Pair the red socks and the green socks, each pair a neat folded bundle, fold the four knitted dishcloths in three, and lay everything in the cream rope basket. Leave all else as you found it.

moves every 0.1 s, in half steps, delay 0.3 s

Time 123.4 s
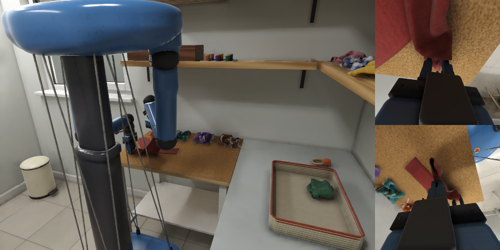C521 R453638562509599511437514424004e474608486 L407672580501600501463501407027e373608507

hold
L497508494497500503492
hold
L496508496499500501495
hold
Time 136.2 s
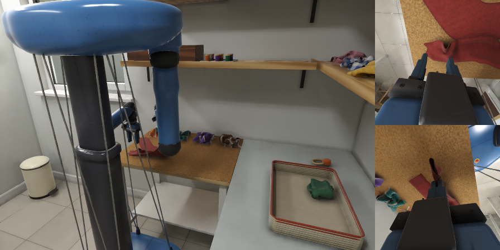C521 R468646553508599512443514419004e479609471 L411655581500600501590501456050e375609511

hold
hold
L490522504499500499500
L482544508499500499503
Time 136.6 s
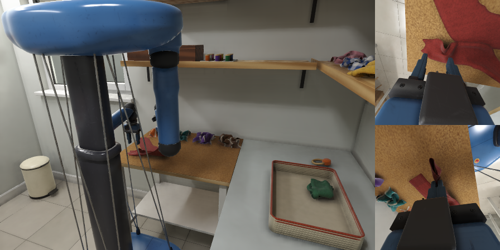C521 R468646553508599512443514419004e479609471 L412656580500600500596500471050e374609510

L480550506499500499500
L483544506500498497504
L487536505500498497500
L492530503
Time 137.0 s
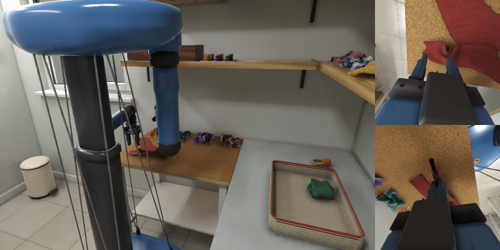C521 R468646553508599512443514419004e479609471 L410660581501600500596499471050e374609510

L496526502501500499500
L499520499
L499516499
L500510500500500500495
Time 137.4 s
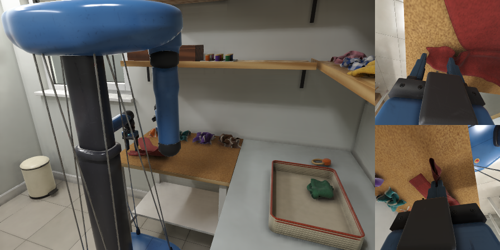C521 R468646553508599512443514419004e479609471 L407669582502600499596497472054e374609509

L503504500
L503504500500500500490
L503504500499500499500
L504504498499500499494
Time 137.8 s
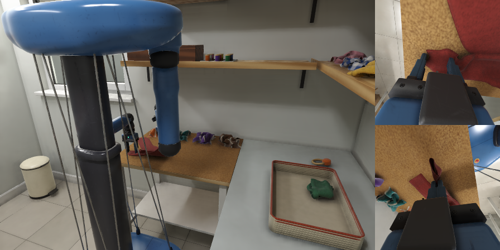C521 R468646553508599512443514419004e479609471 L407672582503600499596497472054e374609509

hold
L503504497500500497494
L506504497
L506504497499500499495
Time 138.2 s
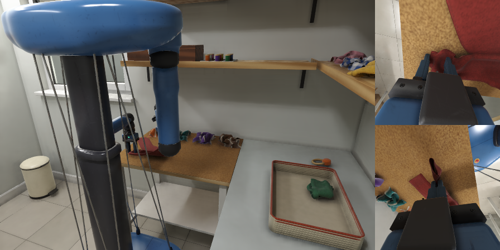C521 R468646553508599512443514419004e479609471 L408672582503600499596497473039e374609509

L506504497
L506504497498500496493
hold
L506504497498500496494
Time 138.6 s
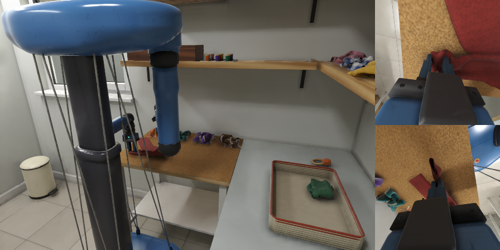C521 R468646553508599512443514419004e479609471 L408672582504600499596496473029e374609509

L507504496
L508504494498500496494
L508504494497502494500
L507504496497502494493
